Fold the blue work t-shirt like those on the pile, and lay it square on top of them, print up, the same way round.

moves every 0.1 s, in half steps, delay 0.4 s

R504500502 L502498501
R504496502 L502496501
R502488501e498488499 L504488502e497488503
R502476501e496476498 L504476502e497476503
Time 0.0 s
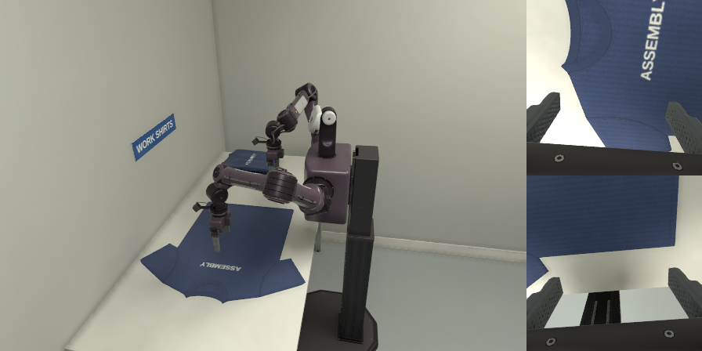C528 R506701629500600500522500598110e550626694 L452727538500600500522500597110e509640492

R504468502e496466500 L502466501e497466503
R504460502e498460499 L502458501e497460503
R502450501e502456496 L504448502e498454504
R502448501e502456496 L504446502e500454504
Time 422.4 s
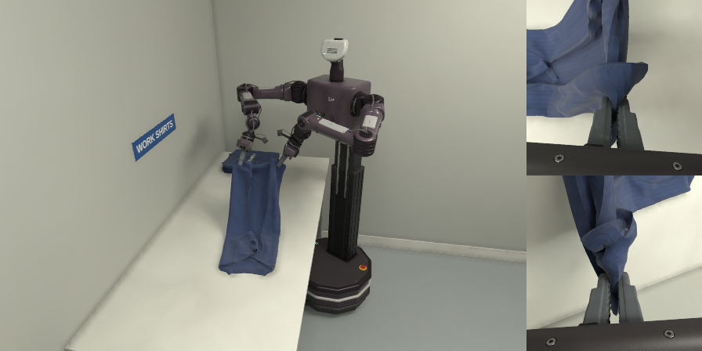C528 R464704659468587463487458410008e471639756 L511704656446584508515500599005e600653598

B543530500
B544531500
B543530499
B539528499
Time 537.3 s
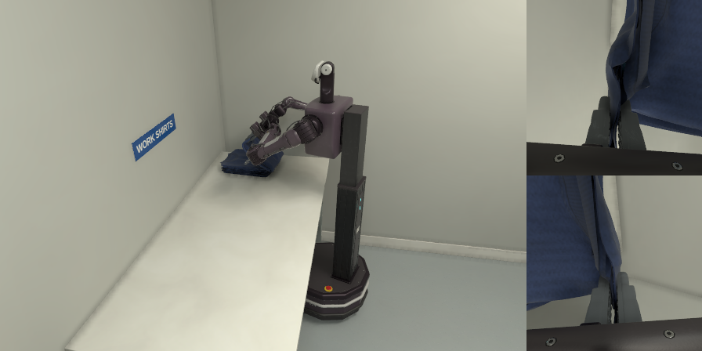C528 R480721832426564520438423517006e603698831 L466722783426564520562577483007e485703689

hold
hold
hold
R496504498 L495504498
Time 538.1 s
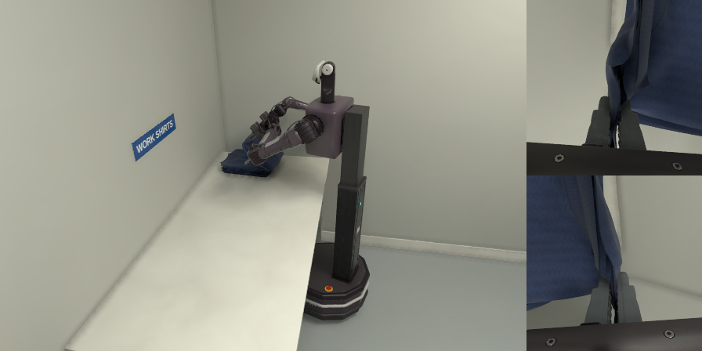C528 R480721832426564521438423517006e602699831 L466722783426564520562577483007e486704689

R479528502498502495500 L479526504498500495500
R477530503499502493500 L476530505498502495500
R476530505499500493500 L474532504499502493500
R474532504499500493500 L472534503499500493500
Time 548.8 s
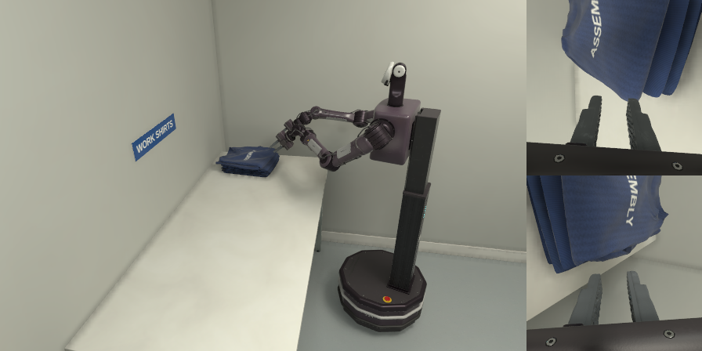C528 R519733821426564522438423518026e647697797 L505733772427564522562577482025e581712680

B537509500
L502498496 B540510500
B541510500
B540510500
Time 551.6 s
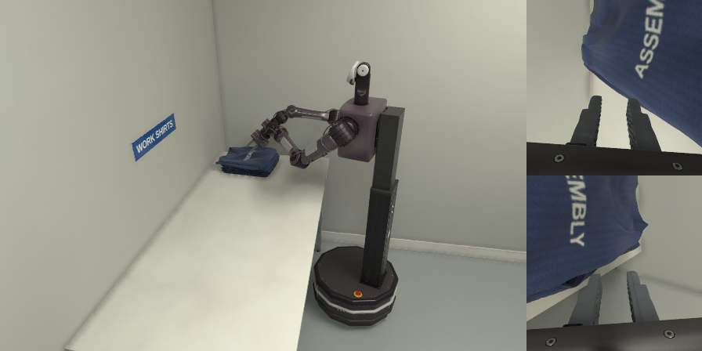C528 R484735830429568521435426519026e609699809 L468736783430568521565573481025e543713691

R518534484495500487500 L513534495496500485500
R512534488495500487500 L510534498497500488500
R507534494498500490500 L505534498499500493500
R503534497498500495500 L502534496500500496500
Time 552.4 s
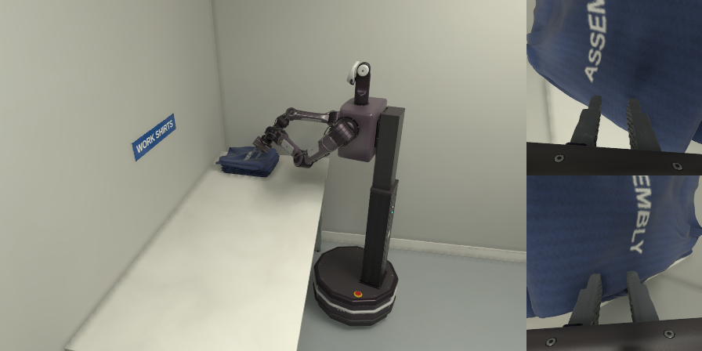C528 R492749823444581517422441523026e608701807 L475750782444581516578558477025e548715694

R501512498 L499512497501500498500
R502506496
L502500496
hold
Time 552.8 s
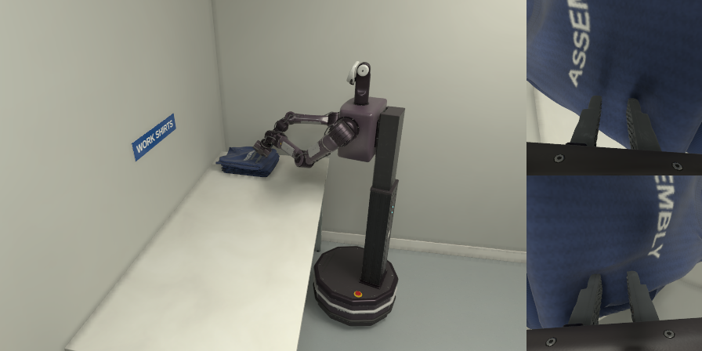C528 R493757823446583516421444523026e607702806 L475757782446582516579557477025e549715695

hold
hold
hold
R501502498 L502502496
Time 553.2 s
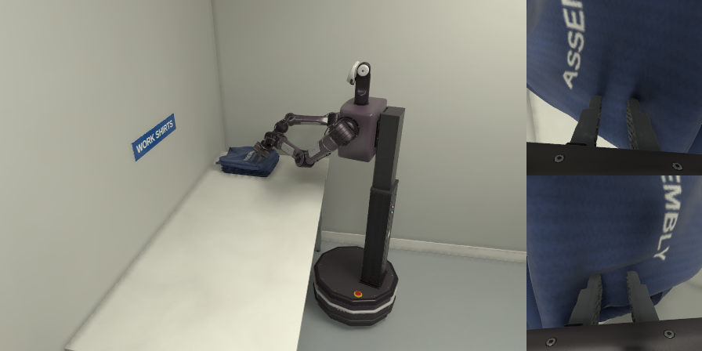C528 R493759823446583516421444523026e607702805 L475759782446583516580556477025e549715695

R501504498 L502504496
R503502497 L504504495
R505502498 L509504495
R507502499 L513502495
R510500498 L517502497
R512500499 L518502495
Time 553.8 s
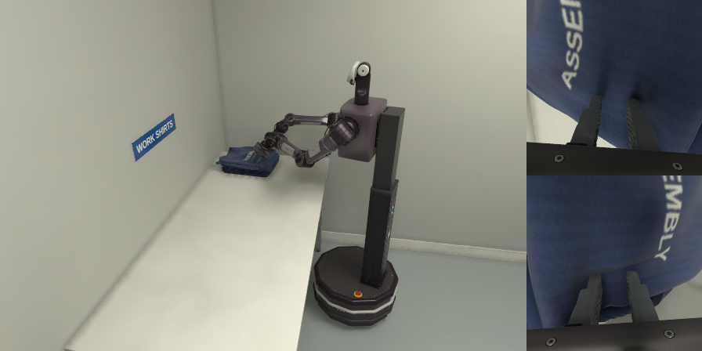C528 R492759823446583516421444523025e607702805 L475759782446583516580556477025e549715695

R513502499 L518502495498500499500
R513502501 L518502495
R511500500 L518502495
R509500500 L515502496
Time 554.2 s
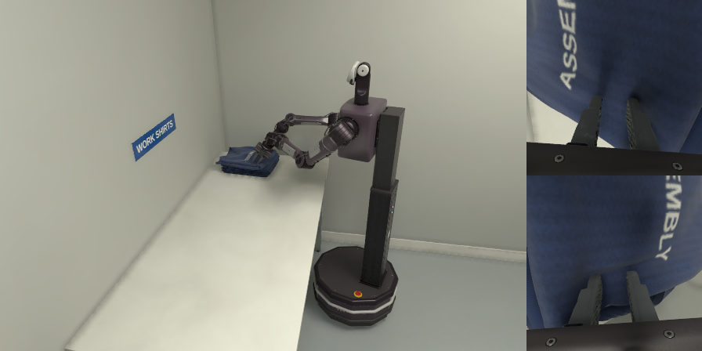C528 R493759823446583516421444523025e608703806 L477759782446583516579556477025e550716694

R509500500 L512502497
hold
L506502496
hold
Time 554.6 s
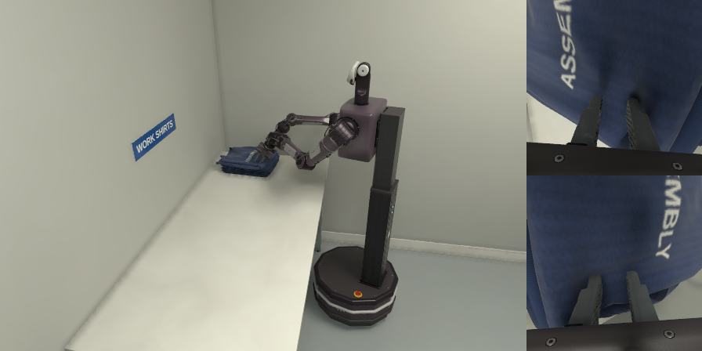C528 R495759823446582516421443523025e610703806 L480759782446583516579556477025e550717693

hold
hold
hold
hold
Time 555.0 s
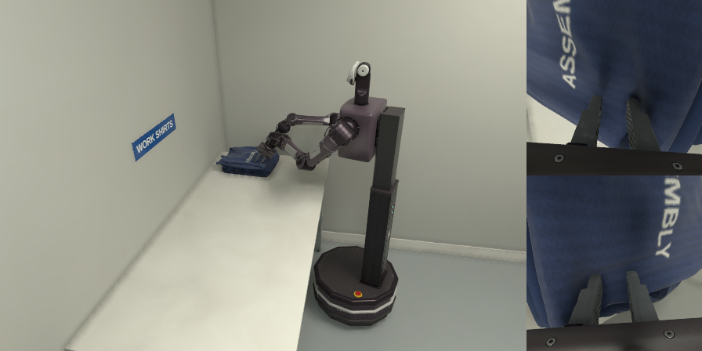C528 R496759824446583516421444523025e610704807 L481759782446583516579556477025e551718693

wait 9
R503492499 L503492497500500500500
R503482497 L503482497
R503470497 L502470496
R502460496501500503500 L502460496501500503500
R501454498 L500454496
R502452496501500503500 L500452496501500503500
R503450497502500505500 L502450495502500505500
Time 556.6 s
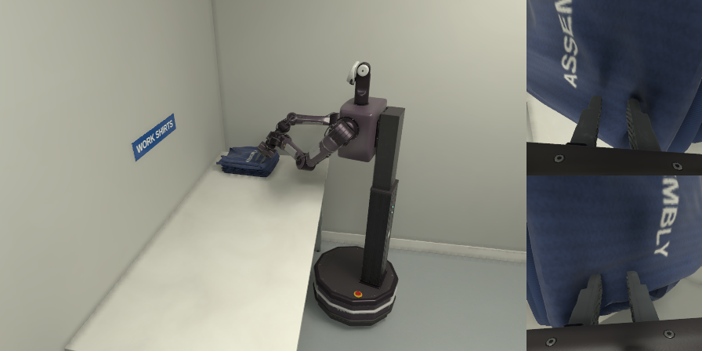C528 R496758824446583516421444523026e610703807 L482758782446583516579556477025e550718693

R508450497503500508500 L506448492503500508500
R512448497502500510500 L512448488504500511500
R517448497502500510500 L518450484504500511500
R521452496503500508500 L522452481502500510500
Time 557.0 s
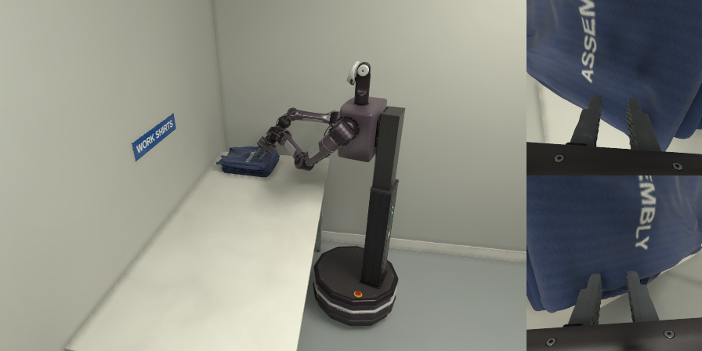C528 R496749824445582516422442523026e611701809 L482749782445582516578558477025e548717692

R523456497503500508500 L524456480503500508500
R522460499503500508500 L523462482501500507500
R522466499501500507500 L521466483501500507500
R521472498502500505500 L518472484502498505500
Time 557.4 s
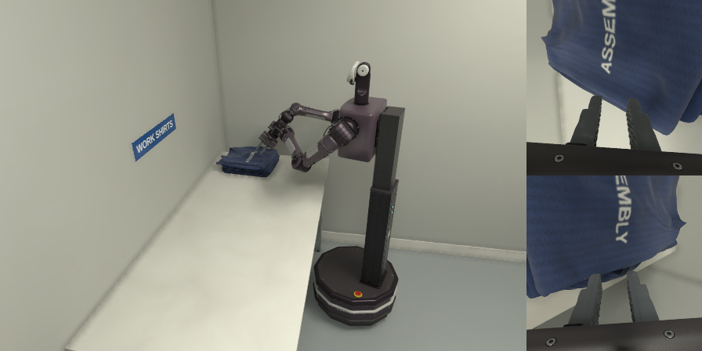C528 R498738824439577518426437522026e615701811 L484738780439577518574564478025e544717687

R515480496502500505500 L515480485501498503500
R508488497 L510490491
hold
hold
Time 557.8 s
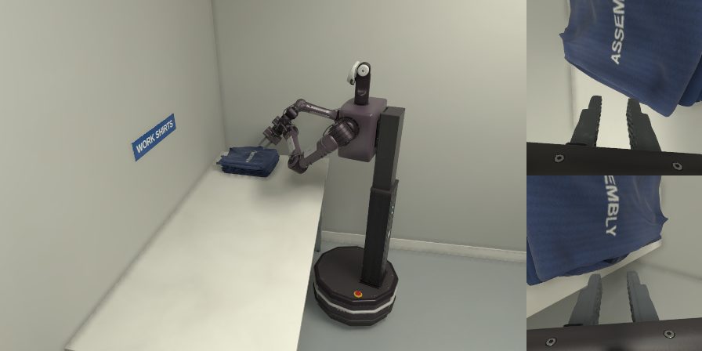C528 R503729824435573519430432521026e621700814 L489729776434573520570568479025e539715682

hold
hold
hold
R502492496500500500540 L502492496502500501540
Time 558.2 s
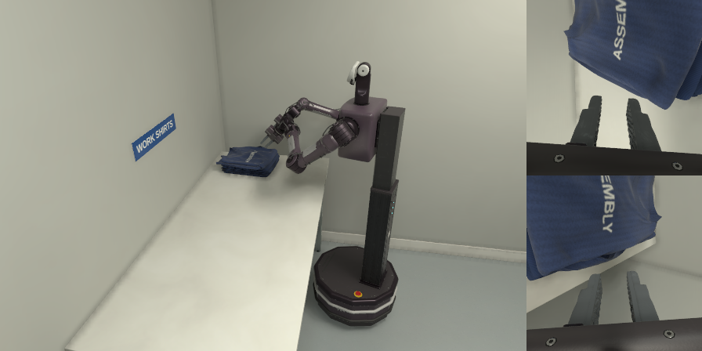C528 R505727824433572520431430520026e624700815 L491727775433572519569569480025e537714681

R502486496500500500540 L502486496502500501540
R502480496500500500540 L500482496500500500540
R502480496500500500540 L500480496500500500540
R501482498500500500540 L501482498500500500540
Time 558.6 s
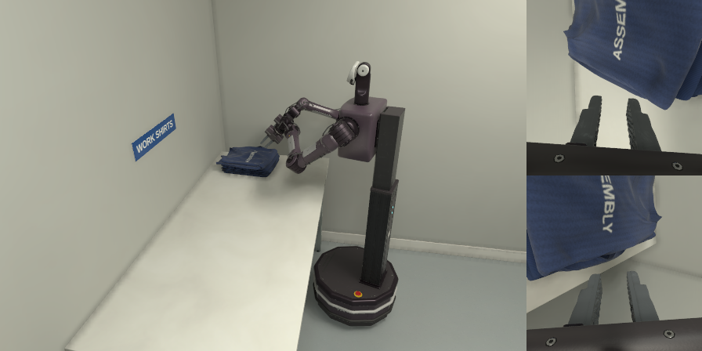C528 R505727824433572520431430520026e624700815 L491727775433572519569569480025e537714681

R501484498500500500540 L501484498500500500532
R502490496500500500530
hold
L502498496
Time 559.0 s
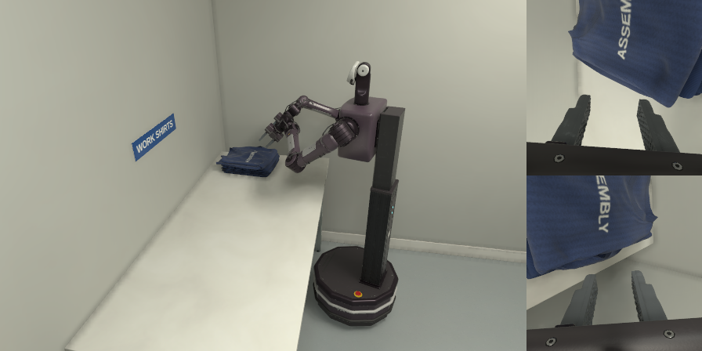C528 R505723824433572519431430520042e623699815 L491723775433572519569569480055e536713681

hold
hold
hold
B497499500
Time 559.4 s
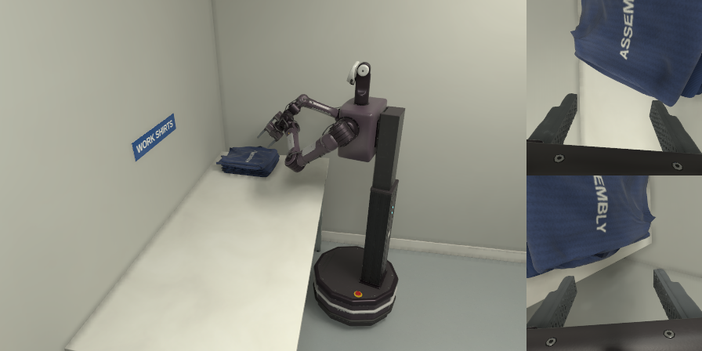C528 R505722824433572519431430520080e622698815 L491722775433572519569569480080e535712682

B487497500
R503496497 B473494500
B460490499
B450488499
B444486499
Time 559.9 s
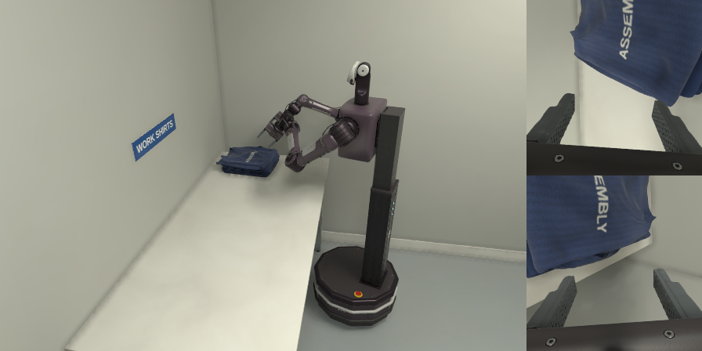C528 R506722824433572519431431520080e623698815 L491722775434572519569569480080e536712681

B443486499
B444486499
B450488499
B459490500
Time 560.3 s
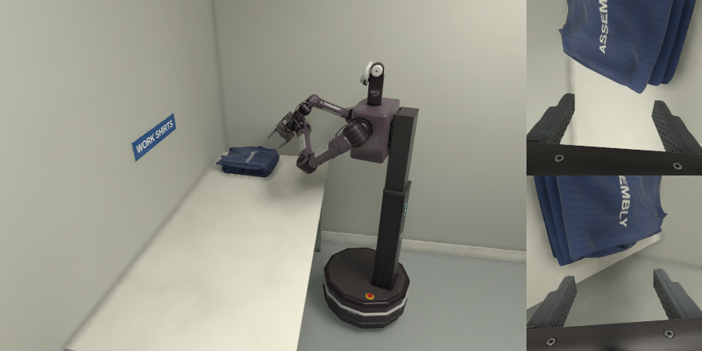C528 R525721818433572520431430520080e639698811 L511721769433572520569569480080e551712676

B471493500
B484496500
hold
hold
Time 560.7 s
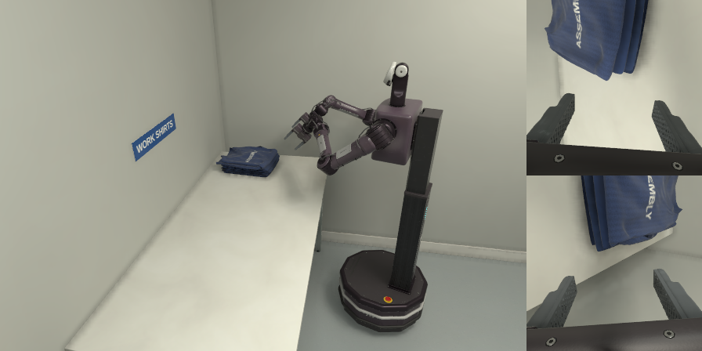C528 R549721812433572520431430521080e663698803 L534721763433572520569570480080e576712670

hold
hold
hold
hold
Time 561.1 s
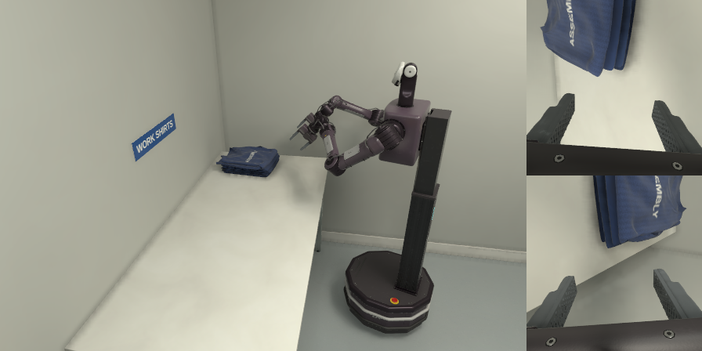C528 R554722810433572520431430521080e671698801 L540722761434572520569569480080e584712668

hold
hold
hold
hold
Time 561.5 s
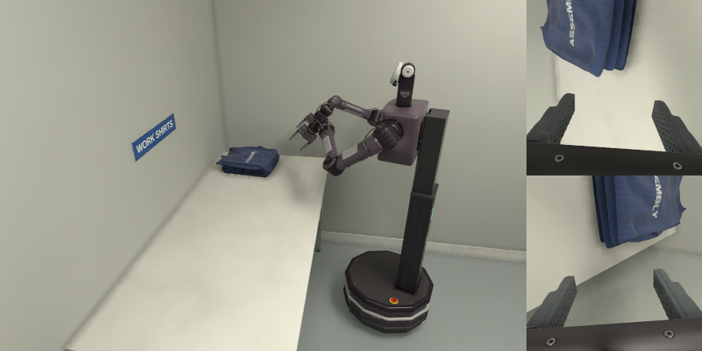C528 R554721810433572520431430521080e671698801 L540722761433572520569569480080e583712668

hold
hold
hold
hold
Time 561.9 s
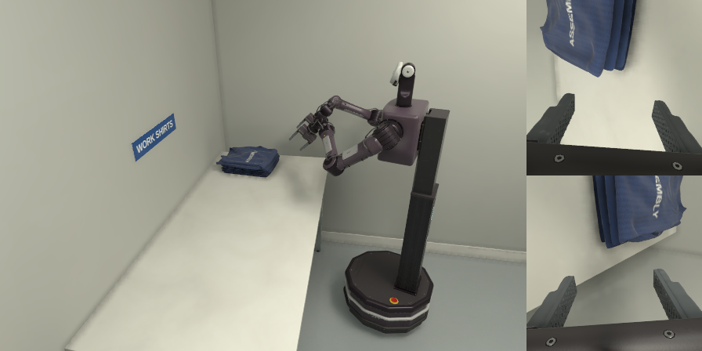C528 R554722810433572520431430521080e671698801 L540722761434572520569569480080e584712668

hold
hold
hold
hold
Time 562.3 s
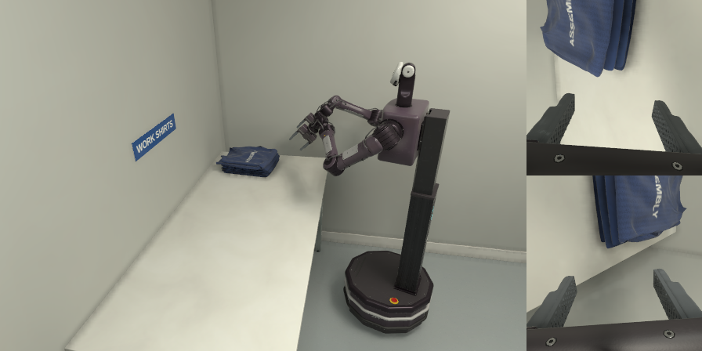C528 R554722810433572520431430521080e671698801 L540722761433572520569569480080e584712668

hold
hold
hold
hold
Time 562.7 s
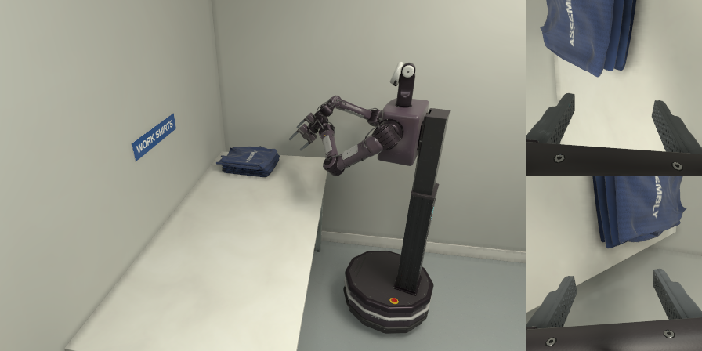C528 R554722810433572520431430521080e671698801 L540722761434572520569569480080e584712668

hold
